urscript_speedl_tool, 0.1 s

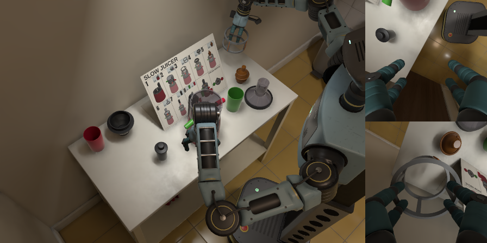R 270 1109 1197, -7 100 3, -35 0 -94, 70, tips 18 -44 131, 19 42 131, -19 40 131, -19 -42 131. L 72 1034 535, 0 100 0, 93 0 -36, 71, tips 18 44 131, 19 -44 131, -19 -44 131, -19 44 131. Base. Camera 1337, 1 85 53, 100 -1 0

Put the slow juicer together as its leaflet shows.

speedl(in_tool([-0.034, 0.123, -0.195, -0.05, 0.00, -0.62]), a=5) # right
rq_move(0) # right
set_thumb([0.000, -0.010, 0.000]) # right
set_index([0.000, 0.010, 0.000]) # right
set_middle([0.000, 0.020, -0.010]) # right
set_ring([0.000, -0.010, 0.001]) # right
speedl(in_tool([0.000, 0.000, 0.000, 0.00, 0.00, 0.00]), a=5) # left
rq_move(91) # left
set_thumb([0.000, 0.000, 0.000]) # left
set_index([0.000, 0.000, 0.000]) # left
set_middle([0.000, 0.000, 0.000]) # left
set_ring([0.000, 0.000, 0.000]) # left
set_base([0.000, 0.000, 0.00])
